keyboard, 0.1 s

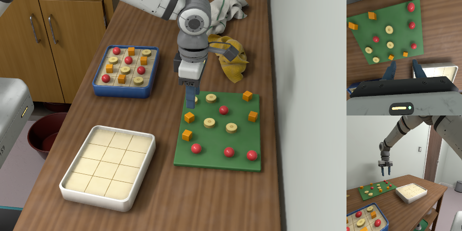R 27 685 833, -1 100 -1, -24 -1 -97, 45. Base. Camera 840, -2 67 74, 100 3 0

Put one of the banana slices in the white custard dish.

> d10 f10 w10
